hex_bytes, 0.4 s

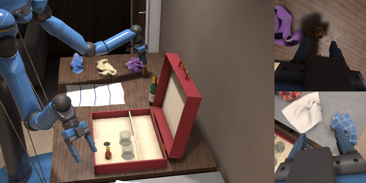R -190 946 1037, 43 81 -40, -68 0 -73, 70. L 53 1048 2060, 22 97 9, 37 0 -93, 51. Base. Camera 1172, 1 53 85, 100 -1 0

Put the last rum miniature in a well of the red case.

80080080080080080041081E7F79EA81580E805809800800800
